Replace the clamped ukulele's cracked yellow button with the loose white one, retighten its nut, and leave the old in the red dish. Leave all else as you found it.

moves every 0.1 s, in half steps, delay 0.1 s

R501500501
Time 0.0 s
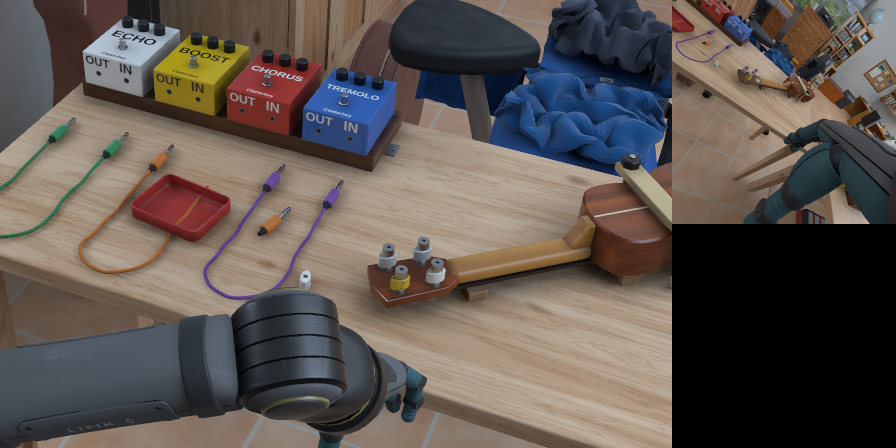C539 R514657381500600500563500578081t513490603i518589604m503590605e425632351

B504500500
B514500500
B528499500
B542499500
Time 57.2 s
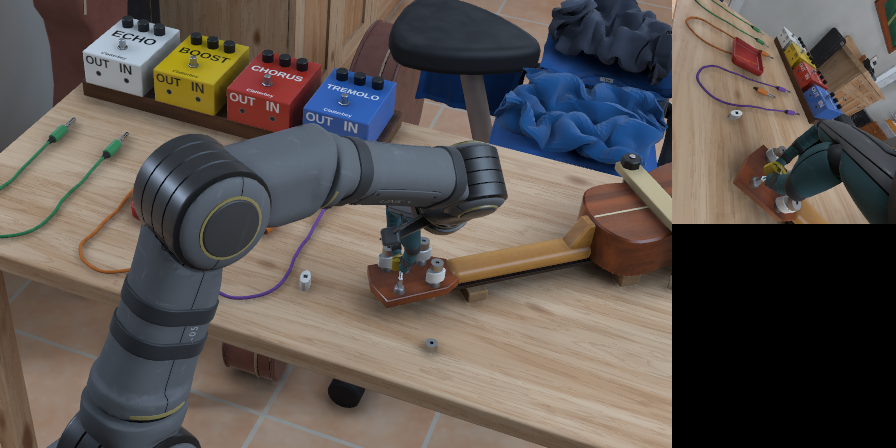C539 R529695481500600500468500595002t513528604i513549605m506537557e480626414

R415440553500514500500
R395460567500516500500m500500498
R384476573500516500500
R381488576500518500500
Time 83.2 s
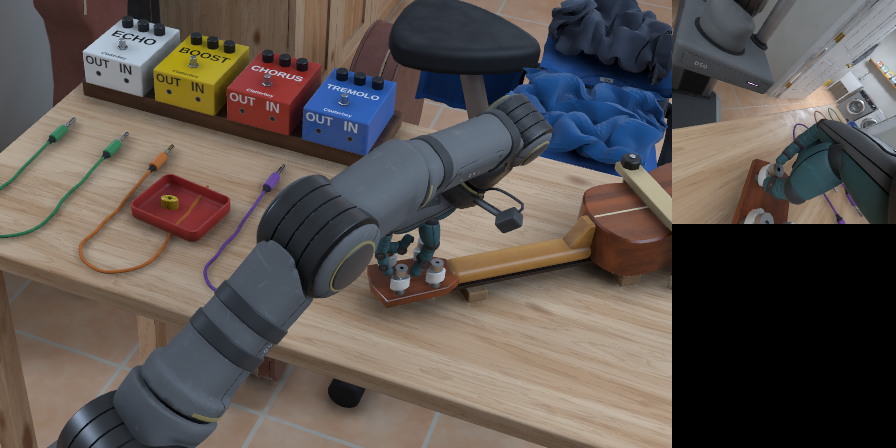C539 R530699480500600500400500493009t513524605i513556606m505536562e504645428

hold
Rt500501500i500498500
R500498500500502500500t499505500i500495500
Ri500494500
R500498500500504500500t499505500i500494500
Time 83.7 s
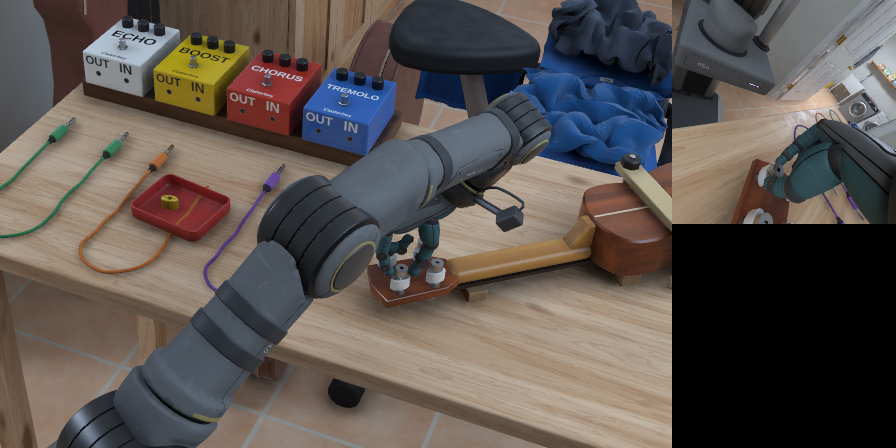C539 R530699480500600500400500492006t513526605i513553606m505536562e504646428

Rt500501500i500498500
R500500500500506500500t501504498i501495498
R500500500500514500500t501509497i501491496m500500498
R501500499500530500500t501511496i502489496m501500497
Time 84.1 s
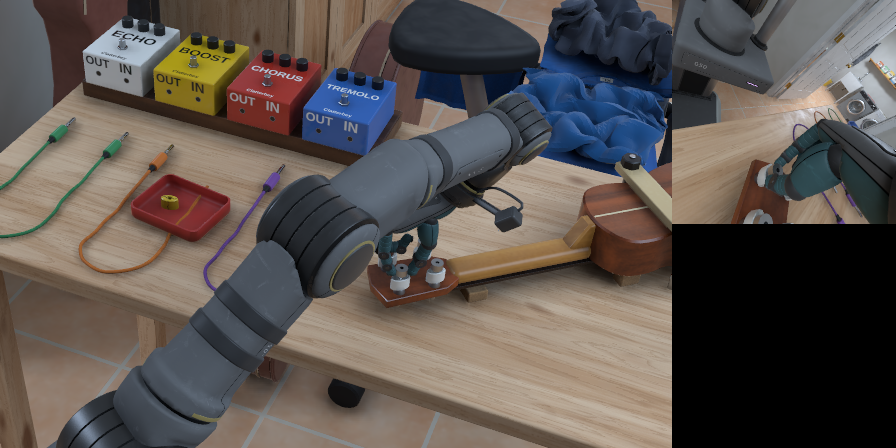C539 R530699480500600500400500495003t513528604i513551606m505536562e504645428

R501498499500566500500
R501498499500602500500m500500497
R500498500500630500500m500500497
R500498500500642500500
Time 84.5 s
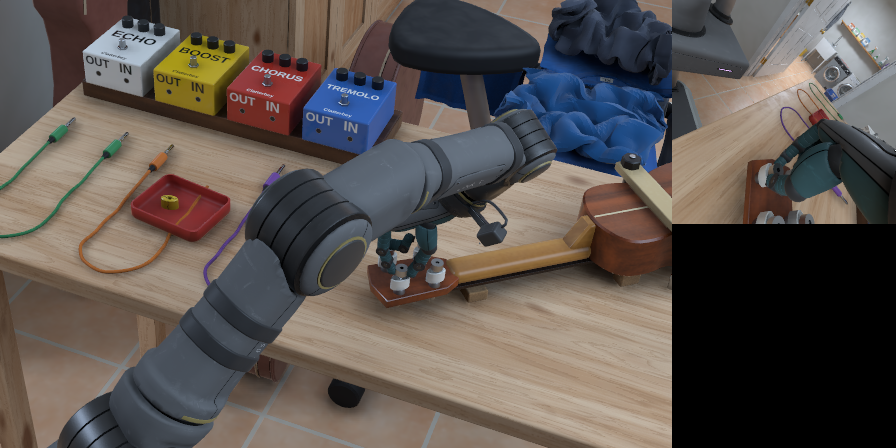C539 R530700481500600500405500531002t512528604i513550605m505536559e502640423

R501498499500648500500m500500497
R501498499500648500500
R501498499500648500500
R501498499501646499500t502512497m500500498
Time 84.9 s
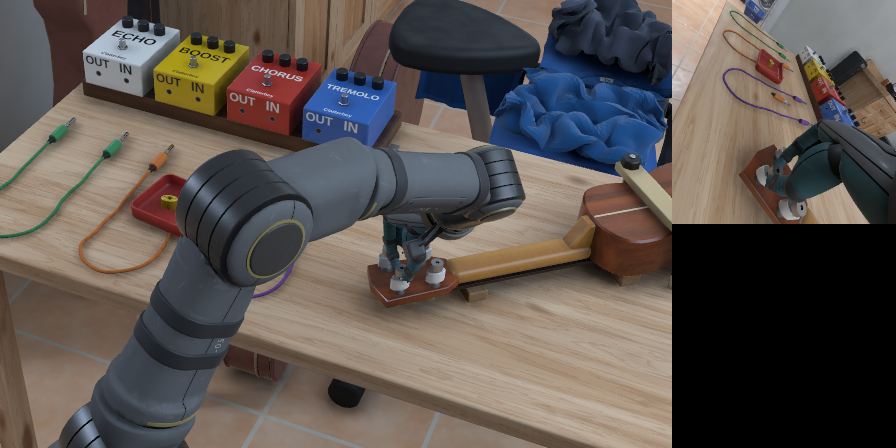C539 R530699481500600499467501594003t512528604i514549605m505536556e485627410

R500500497501636499500
R500500497501624499500
R501500499501610499500t503511497m500501499
R500498500501600499500
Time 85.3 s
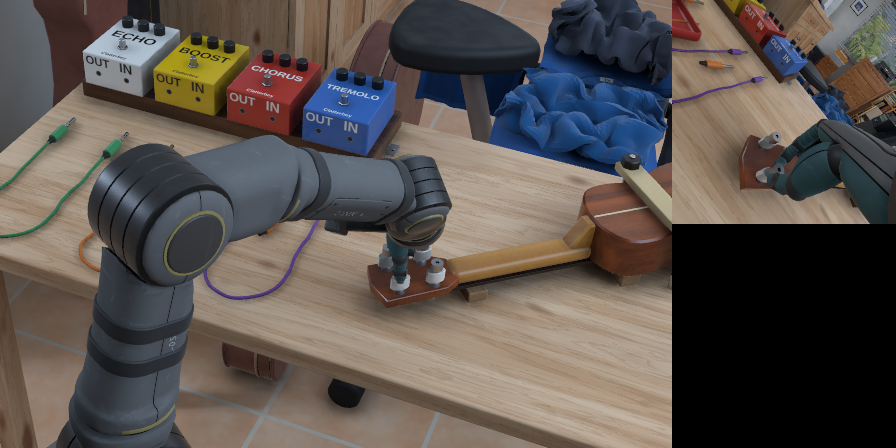C539 R530700480500600499530501595002t512530604i513551606m505537554e474623405

R500498503501590499500
R500498503501586499500t502508497m500501499
R500500503501590499500
R500500503500598497500
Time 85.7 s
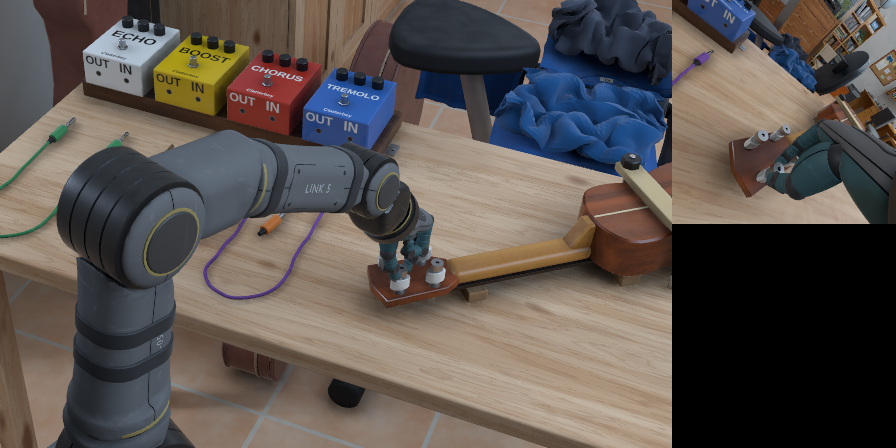C539 R530700480499600500573501568002t513530604i513552606m506538553e469622403

R503498503500606497500
R503498503498620496500
R503498503498634496500
R503498503498644496500
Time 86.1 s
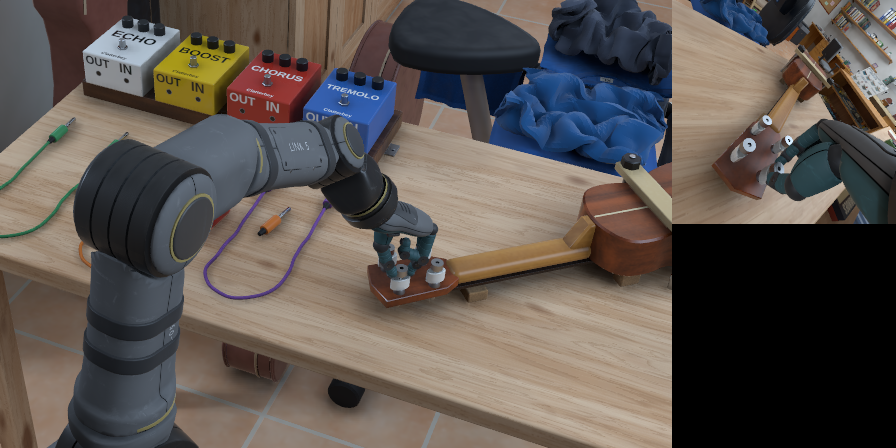C539 R529700480498600501599502516002t513530604i513552606m506538553e471623407

R503498503497648497500
R503498500497648497500
R503498500496648499500
R501498501496648499500
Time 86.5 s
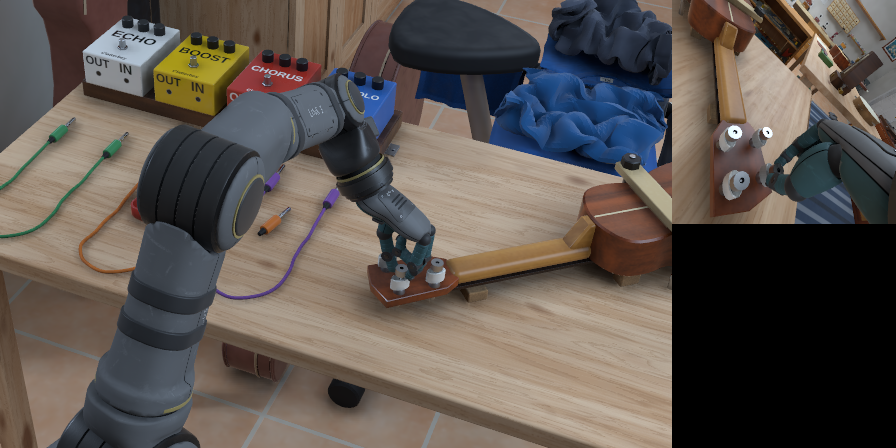C539 R530699480499600502580502439003t513529604i513551605m506538553e480628421

R500498500494642500500
R500498500494604500500
hold
R500498500497524500500
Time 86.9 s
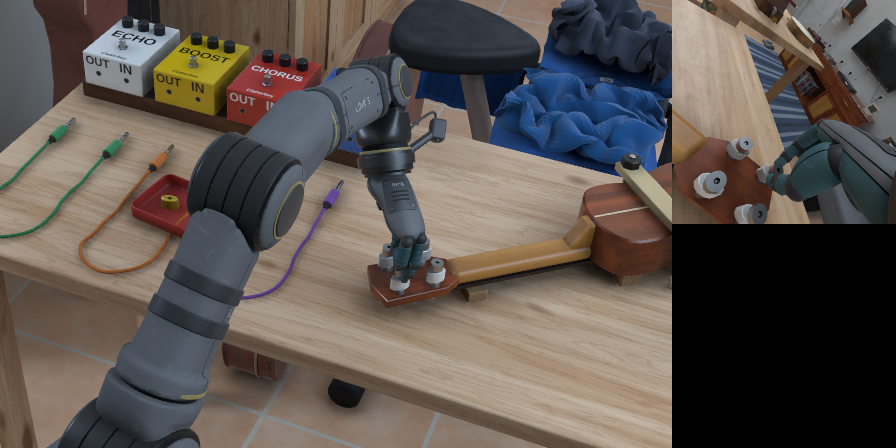C539 R530699480500600500521500402003t513529604i513550605m506538553e488639435

hold
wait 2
Rt501505499i500495499
R503498500500498500500t499500500i500499500
Rt500499500i500501500
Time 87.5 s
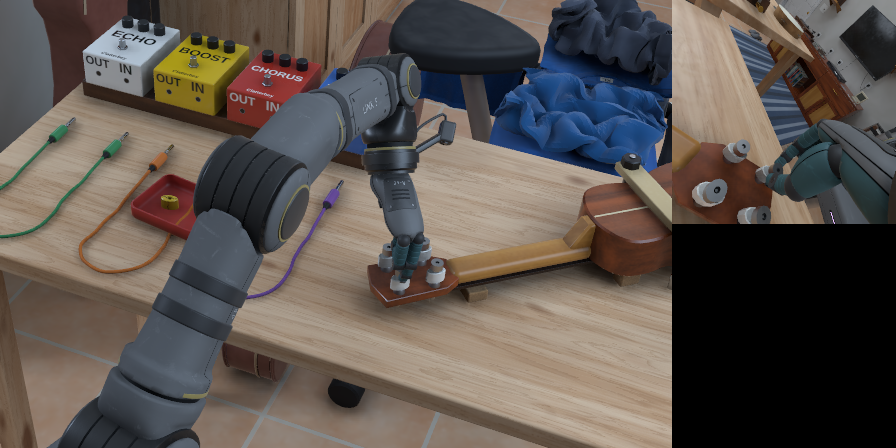C539 R530699480500600500515500401004t513528604i513551606m506538553e489641437

R501500499500494500500t500498500i500501500
R500500500500482500500t501498500i500502500
R500500500500462500500t501497500i500503500
R500498500501428501500t500498500
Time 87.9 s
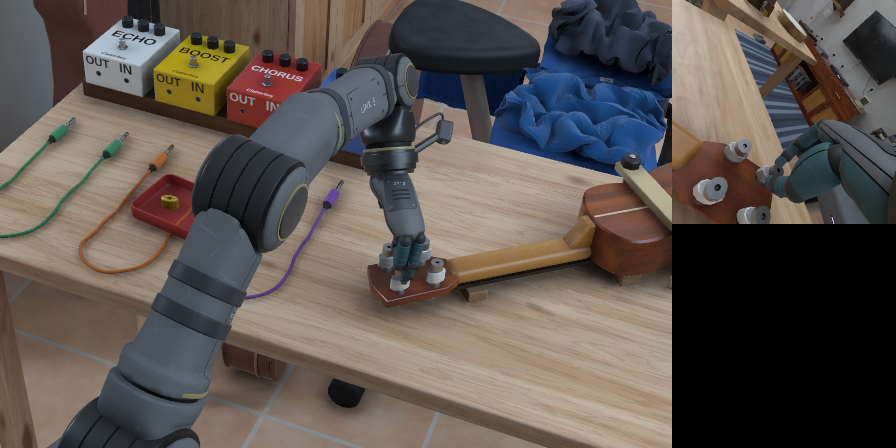C539 R530699481500600500521500402007t513526604i513553606m506538553e489641436

R501498499501394501500m500500503
R501498499500370500500t500499500m500498506
R500498497500358500500m500499506
R499500499499354499500m500500502
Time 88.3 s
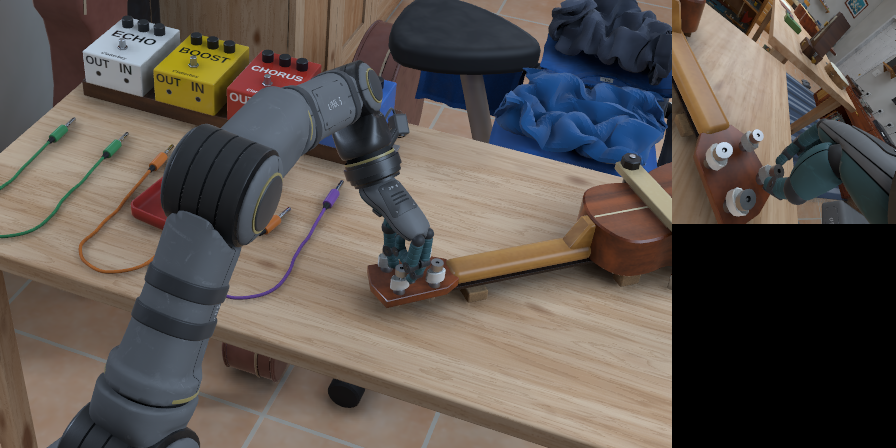C539 R530699481500600500570500429009t513524604i513555606m506537557e483633429

R499500499500352500500t500499500m500499503
R499500499500352500500m500499503
R499500499500354500500
R499498499501370499500m500500502
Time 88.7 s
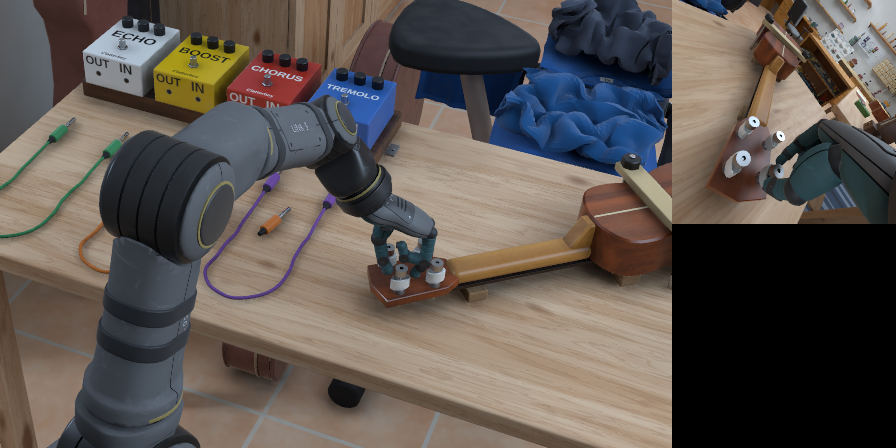C539 R530700480499600500600501502010t513523604i513555606m506536560e474625413

R500498500501388499500
R503496500503402497500m500501501
R504498501501408499500
R506496500501412499500
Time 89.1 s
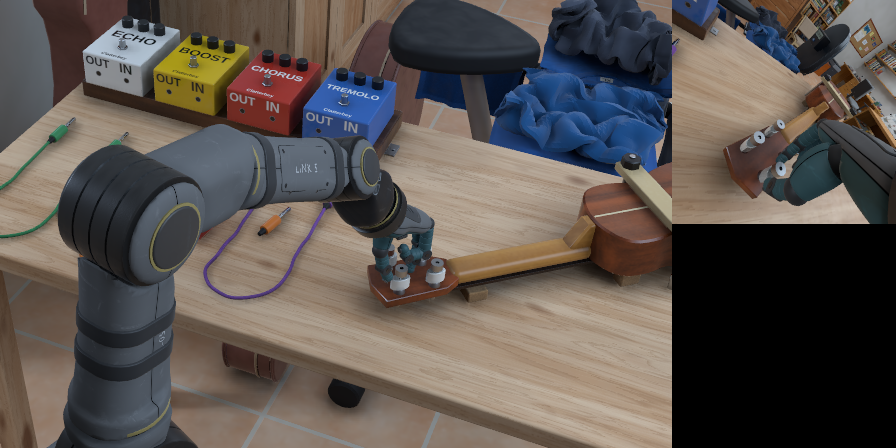C539 R529700480499600499580501560010t513523604i513556606m506536562e469622404

R507498501501412499500
R504498501503406500500
R503498503503392500500
R502496504506378500500
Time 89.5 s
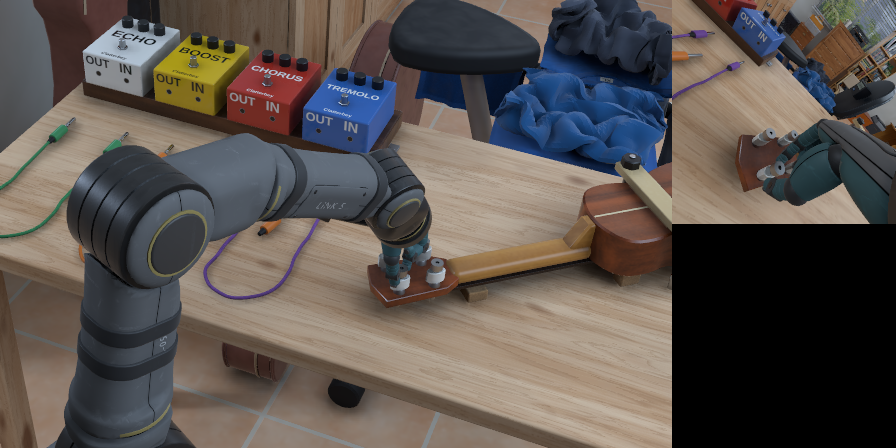C539 R530700480499600498542502591010t513523604i513556606m506537562e470622404

R503496505506366500500
R502496504506358500500
R500498503503352500500
R500498500501350501500e607558555
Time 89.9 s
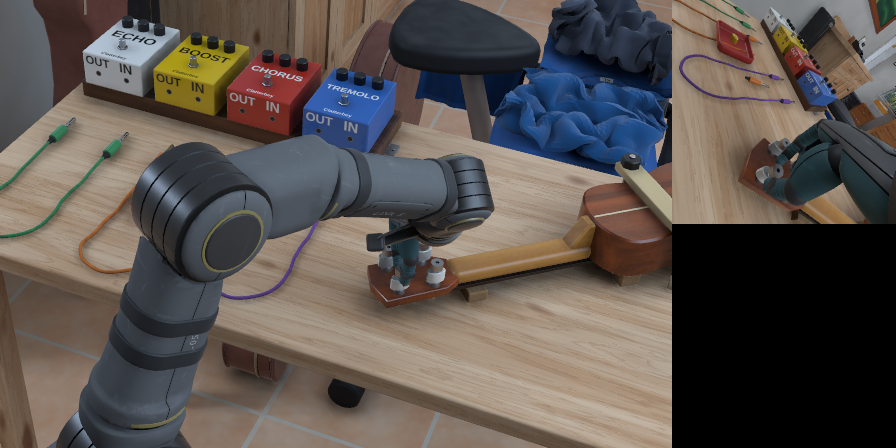C539 R530699480500600499471501596010t513523604i513556606m506537562e481625410

R501500499501352501500
R501500499500352503500
R501500499501354501500
R501500499499364501500
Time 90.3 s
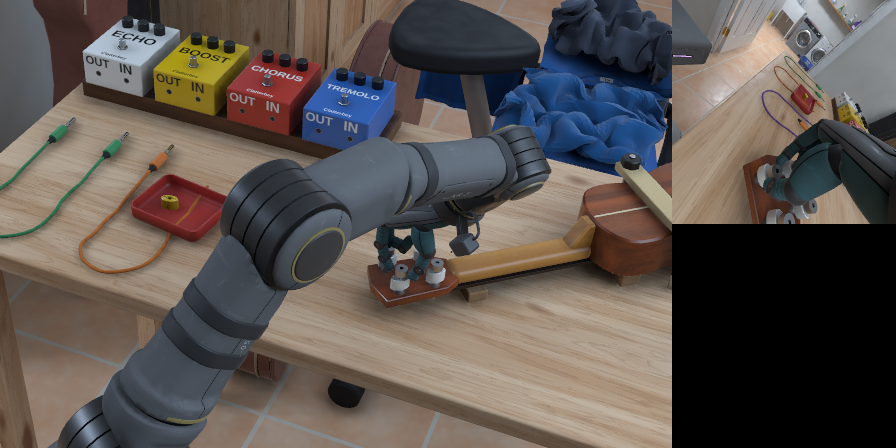C539 R530699481500600500406500534010t513523604i513556606m506537562e500638422

R501500499499404501500
R501498499
R501498499500480500500
hold
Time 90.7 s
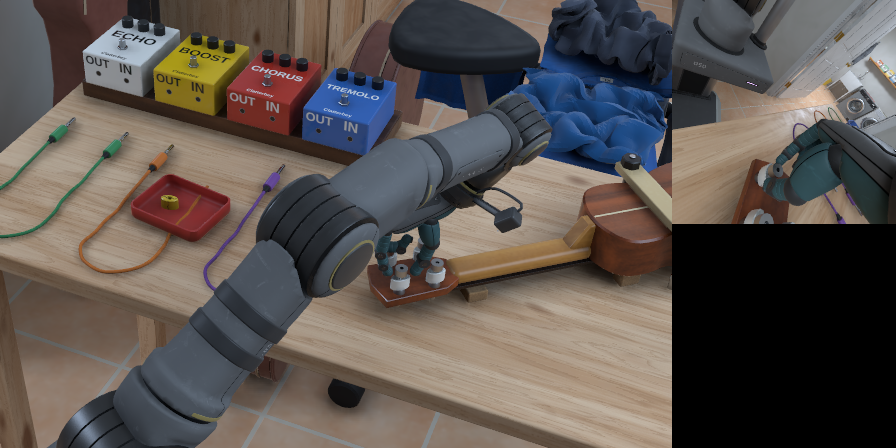C539 R530699480500600500400500493010t513523604i513556606m506537562e504645428

R500498500500498500500
hold
hold
R501500499i500498499
Rt500504500i500493499
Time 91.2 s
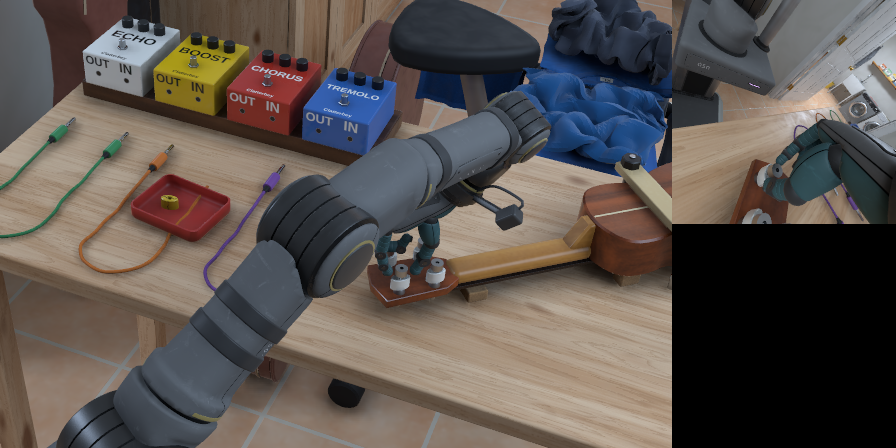C539 R530699481500600500400500492010t513523604i513555606m506537562e504646428

R501500499500502500500i500494500
Rt500504500
R500500500500504500500t500504500i500501500
R500500500500504500500t500501500i501497499
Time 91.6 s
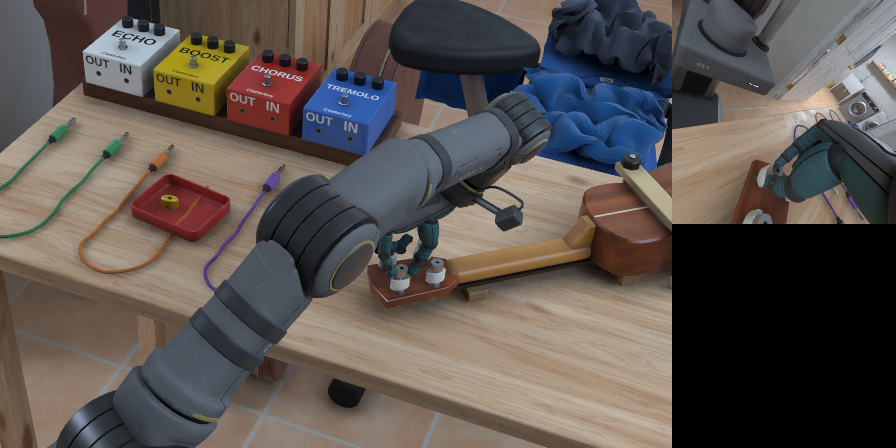C539 R530699480500600500400500492005t513527604i513551606m506537562e504646428

R500500500500506500500t500504499i501492498
R500500500500514500500t501508497i502488496m500500497
R501500499500530500500t501507498i501491498
R503500500500566500500
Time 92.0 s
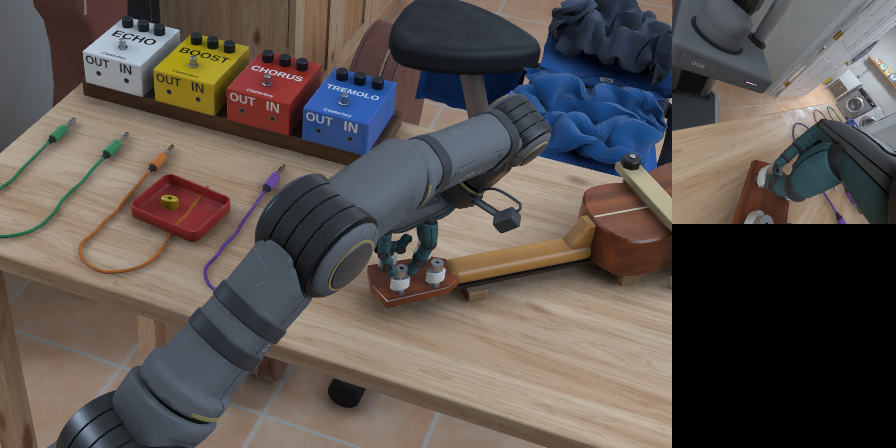C539 R530699480500600500400500497003t513527604i513550605m506537561e504645428

R503498500500602500500m500500497
R501498499500630500500t501507498i501491497
R501498499500644500500t501508497i502490496m500500497
R501498499500648500500t501509497i502489496m500500497
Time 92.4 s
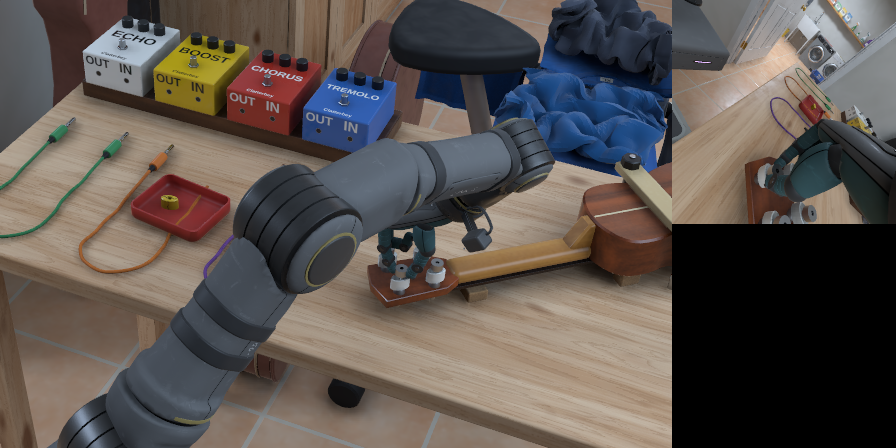C539 R530699481500600500413500549003t513527604i513549606m506537557e500637420

R501500499500650500500t501510497
R503500497501650499500m500500498
R503498497501646499500t502511497m500500498
R500498497501636499500
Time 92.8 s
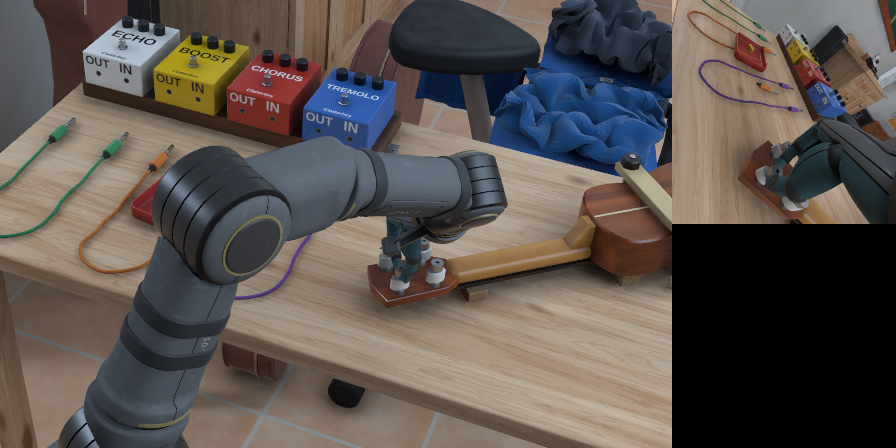C539 R530700481500600499487501599003t512527604i514549605m506537554e480625408

R500500497501622499500
R500500497501610499500
R500500500503600500500
R499498501503592500500t502507498m500501499
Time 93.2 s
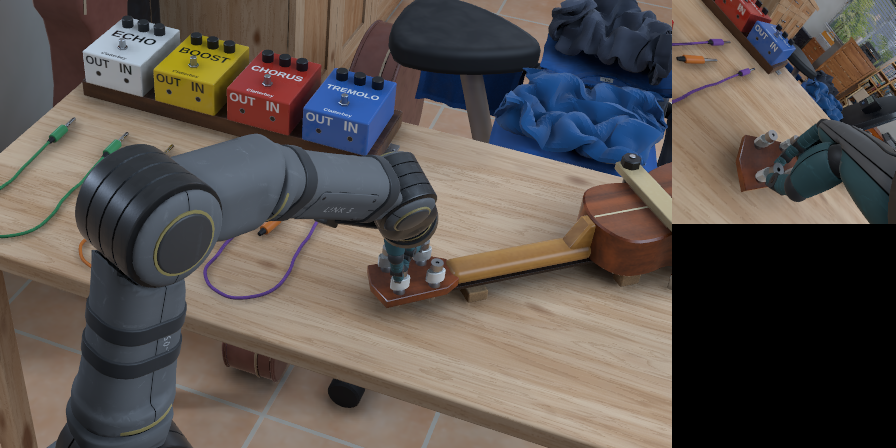C539 R530700480500600499544501590002t513529604i513551606m506537553e472623404

R499498501501586499500
R499500501500590497500
R500500503500598497500
R501498501500606497500
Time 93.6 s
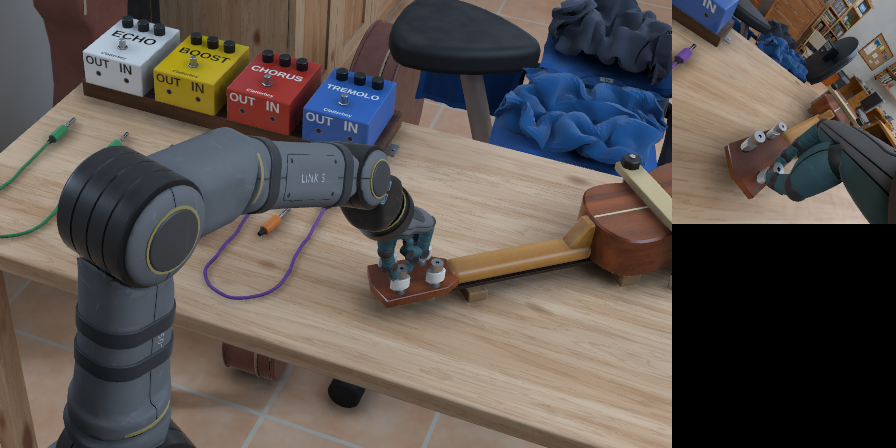C539 R530700480498600500585502553003t513529604i513551606m506538553e469622404

R501498501500620497500
R501498501498634496500
R501498501498644496500
R501498501497648497500
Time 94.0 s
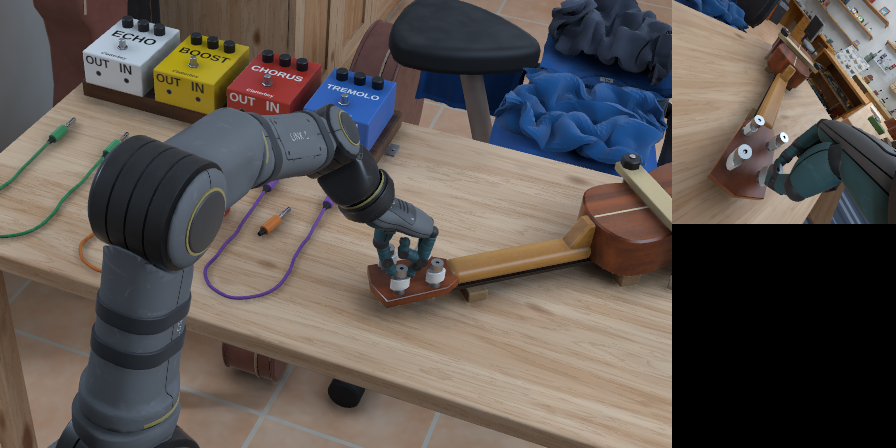C539 R530700480498600501600502496003t514529604i513550606m506538552e473624410

R501498501497650497500t501508497
R499498501496650499500
R499498501496648499500
R499498501496640499500
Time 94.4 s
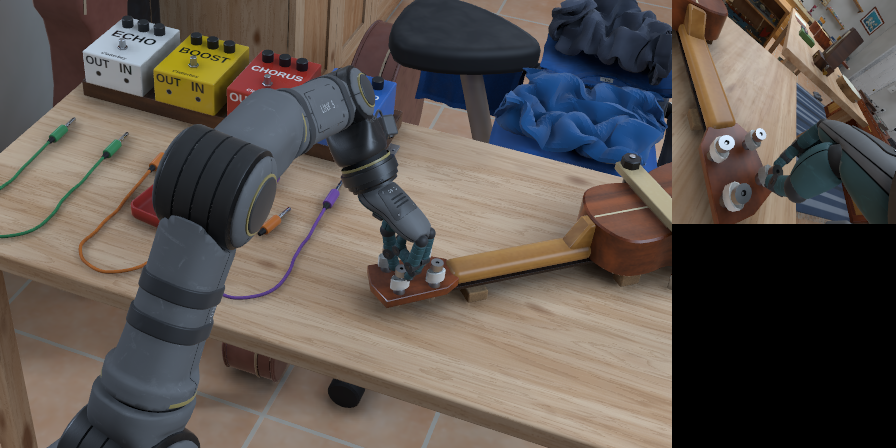C539 R530699480500600501565501424004t513527604i513549606m506538552e482631425

R499498501497602500500
R499498501497558500500
hold
hold
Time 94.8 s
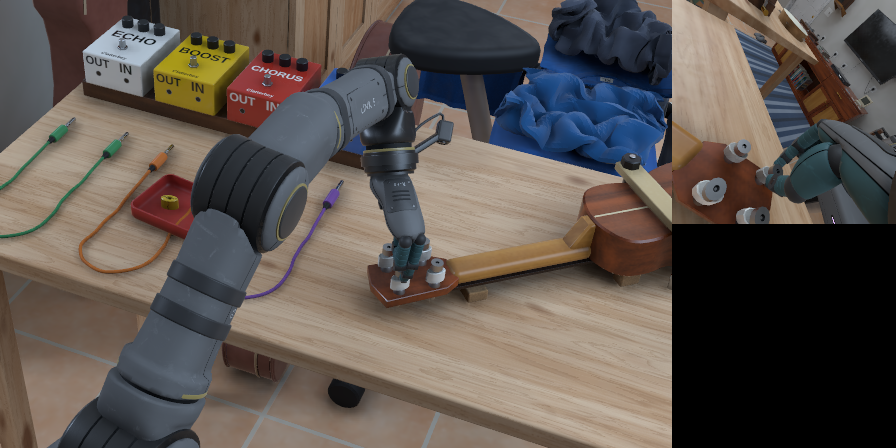C539 R530699480500600500517500402004t513528604i513549606m506538552e488640436

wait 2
Rt501505499i501494498
Rt499500500i500499500
R501498501500498500500t500499500i500501500
R501500501500494500500t500498500i500501500
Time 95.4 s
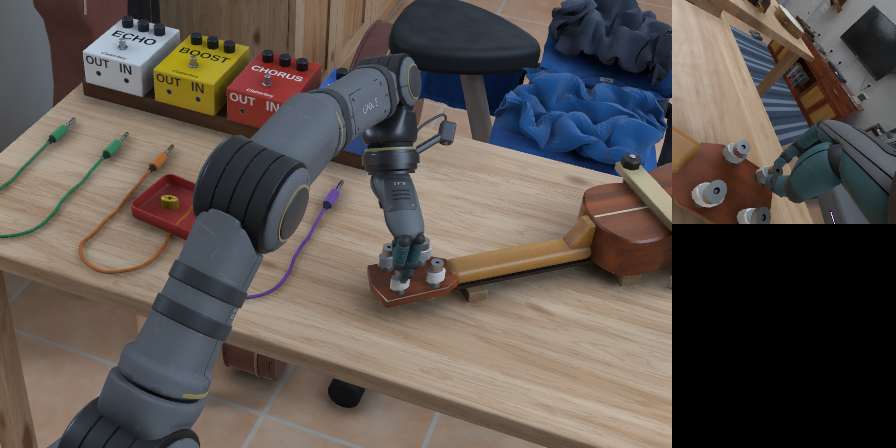C539 R530699480500600500516500401005t513527604i513551606m506538552e489641436

R500500500500482500500t500498500i500502500
R500500500500464500500t500497500
R500498500500428500500t500499500i499502499
R501498499500394500500
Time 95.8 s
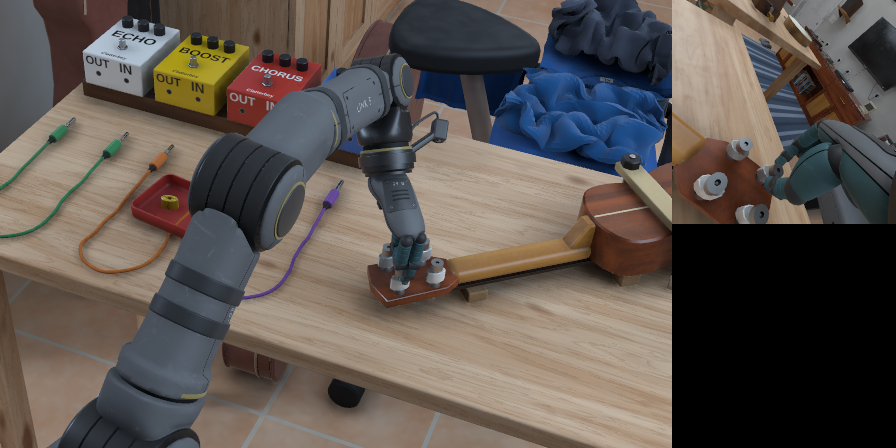C539 R530699481500600500527500404009t513524604i513553606m506538552e488640436

R501498499500368500500i500503500m500500502
R500498497500356500500i500502500
R499498499500354500500t500499500m500499506
R499498499500352500500m500499503
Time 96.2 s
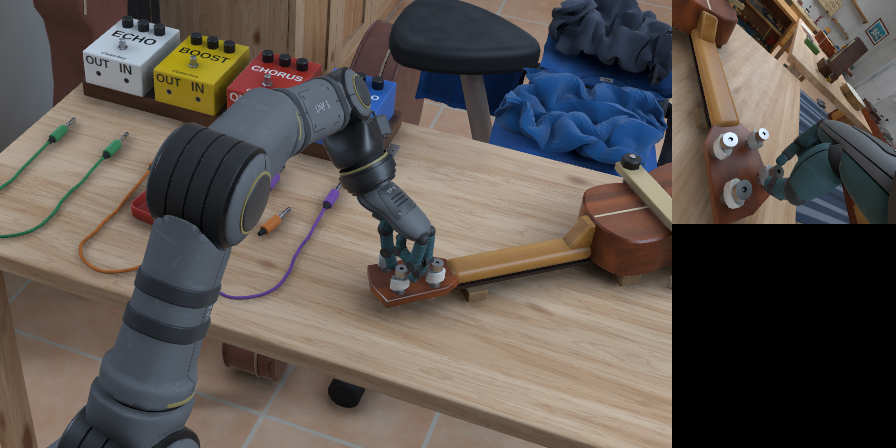C539 R530699481500600501583500444010t513524604i513556605m506538554e481630425

R499500499499352499500m500498504
R499500499500356500500m500499503
R499500499501370499500m500499503
R500498500501386499500
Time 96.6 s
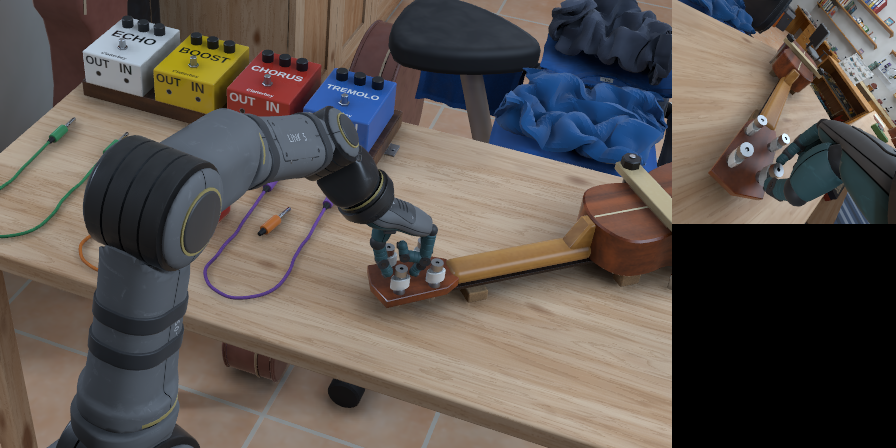C539 R529700480499600499598501521009t512524604i513556605m506536559e472623409

R503498500501398499500m499500502
R504498501501406499500
R507496501503410497500
R507496501503412497500m500501501
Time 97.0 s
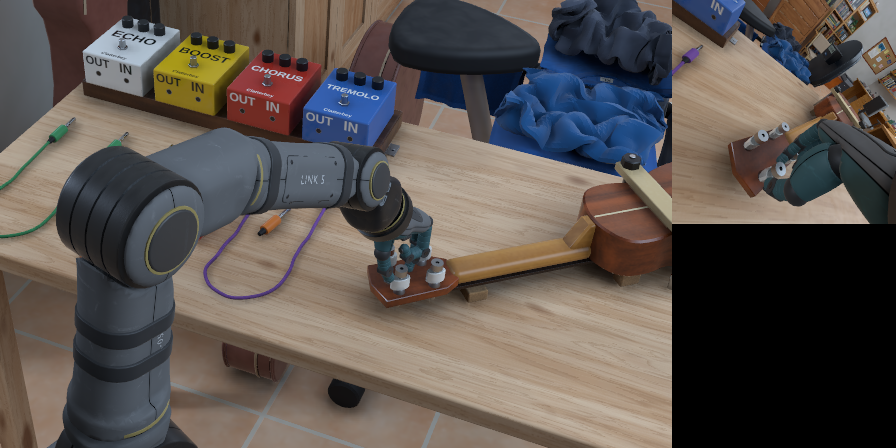C539 R529700480499600499571502571009t512524604i513556605m505536561e468622403

R504498501503406500500
R503498503503392500500m500501501
R502496504503376500500
R502496507506364500500
